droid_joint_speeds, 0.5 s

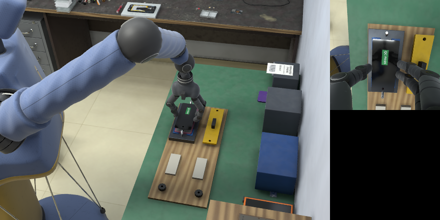R joints 127 7 -130 110 -46 23 -153, 685 59 888, 1 1 -100, 95 -31 1, 64, tips 0 -46 177, 15 41 178, -15 41 178. Torso joints 566. Camera 577 -1273 2140, 1 74 -68, 100 -6 -5

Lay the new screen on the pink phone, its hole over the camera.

[-0.04, -0.02, -0.02, 0.00, 0.00, -0.05, 0.00, 0.68, 0.000, 0.000, 0.000, 0.000, 0.000, 0.000, 0.000, 0.000, 0.000, 0.000]
